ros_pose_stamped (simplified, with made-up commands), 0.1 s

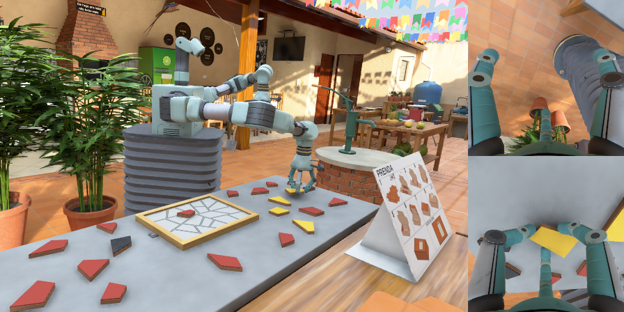R 568 -167 29, 0 0 -100, -98 -21 0, 41, tips 0 -26 146, 26 14 147, -26 14 147. L 391 281 253, 0 -1 -100, 26 -97 1, 142, tips 0 82 147, 71 -41 147, -71 -41 147. Base. Camera 370 -1457 454, -6 97 -23, 100 8 6
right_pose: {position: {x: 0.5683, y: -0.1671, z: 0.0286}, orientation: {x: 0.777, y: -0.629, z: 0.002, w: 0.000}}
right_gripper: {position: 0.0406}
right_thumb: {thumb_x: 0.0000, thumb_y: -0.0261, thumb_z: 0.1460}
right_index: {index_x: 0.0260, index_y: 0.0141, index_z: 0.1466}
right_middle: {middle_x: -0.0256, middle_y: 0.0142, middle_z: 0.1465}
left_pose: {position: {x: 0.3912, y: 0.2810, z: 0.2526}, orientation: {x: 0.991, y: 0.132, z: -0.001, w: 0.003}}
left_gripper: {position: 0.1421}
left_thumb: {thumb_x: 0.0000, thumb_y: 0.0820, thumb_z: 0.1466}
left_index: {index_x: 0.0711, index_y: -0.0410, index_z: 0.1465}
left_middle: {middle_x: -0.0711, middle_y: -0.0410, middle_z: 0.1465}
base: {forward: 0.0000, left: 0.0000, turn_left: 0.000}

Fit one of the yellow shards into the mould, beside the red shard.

right_pose: {position: {x: 0.5451, y: -0.1958, z: 0.0544}, orientation: {x: 0.804, y: -0.595, z: -0.003, w: 0.000}}
right_gripper: {position: 0.0258}
right_thumb: {thumb_x: 0.0000, thumb_y: -0.0225, thumb_z: 0.1454}
right_index: {index_x: 0.0180, index_y: 0.0121, index_z: 0.1436}
right_middle: {middle_x: -0.0187, middle_y: 0.0111, middle_z: 0.1442}
left_pose: {position: {x: 0.3910, y: 0.2809, z: 0.2528}, orientation: {x: 0.991, y: 0.132, z: 0.000, w: 0.003}}
